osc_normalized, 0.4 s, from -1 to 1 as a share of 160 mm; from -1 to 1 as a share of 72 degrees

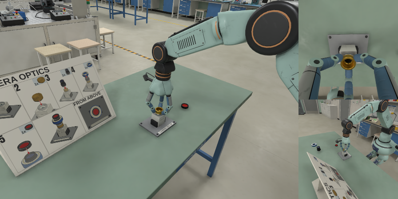R 564 134 83, 1 1 -100, -19 -98 -2, 30, tips 0 -22 147, 19 11 146, -20 13 146. Base. Camera 9 485 551, 74 -40 -54, -45 -89 5

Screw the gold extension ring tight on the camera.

[0.012, -0.022, 0.128, -0.004, 0.002, 0.112, 0.35, 0.000, -0.102, 0.014, 0.100, 0.049, 0.019, -0.092, 0.066, 0.017, 0.000, 0.000, 0.000]
